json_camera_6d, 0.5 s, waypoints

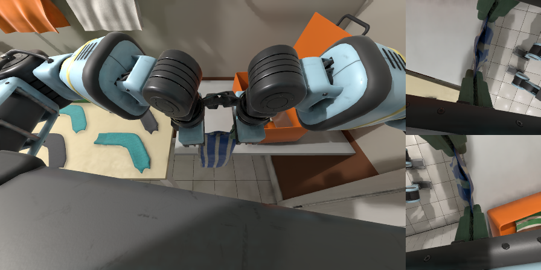R 92 -4 392, -6 35 93, -3 -94 35, 3. L -6 0 391, 18 35 92, 2 93 -36, 3. Base. Head 9 57. Camera 1301, 0 -54 -84
{"right": {"position": [0.092, -0.004, 0.392], "rotation": [-0.998, 0.006, -0.061, -0.027, -0.935, 0.353], "gripper": 0.003}, "left": {"position": [-0.006, 0.000, 0.391], "rotation": [0.984, -0.084, -0.156, 0.023, 0.934, -0.357], "gripper": 0.003}, "base": [0.000, 0.000, 0.000], "head": [0.160, 0.999]}

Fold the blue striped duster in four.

{"right": {"position": [0.091, -0.030, 0.437], "rotation": [-0.998, 0.003, -0.062, -0.027, -0.916, 0.401], "gripper": 0.000}, "left": {"position": [-0.008, -0.028, 0.437], "rotation": [0.984, -0.091, -0.151, 0.022, 0.914, -0.405], "gripper": 0.003}, "base": [0.001, 0.000, 0.000], "head": [0.160, 0.998]}
